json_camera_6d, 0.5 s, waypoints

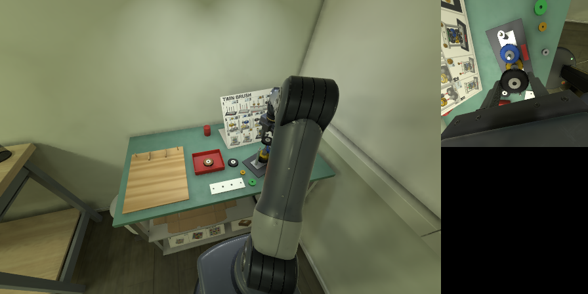R 227 -34 793, 0 70 71, 58 58 -57, 57. Base. Head -16 46. Camera 1543, 0 -69 -72
{"arm": {"position": [0.227, -0.034, 0.793], "rotation": [0.815, -0.412, 0.407, 0.579, 0.581, -0.571], "gripper": 0.057}, "base": [0.000, 0.000, 0.000], "head": [-0.279, 0.802]}

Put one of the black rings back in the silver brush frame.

{"arm": {"position": [0.227, -0.028, 0.799], "rotation": [0.815, -0.414, 0.405, 0.580, 0.582, -0.570], "gripper": 0.049}, "base": [0.000, 0.000, 0.000], "head": [-0.282, 0.801]}
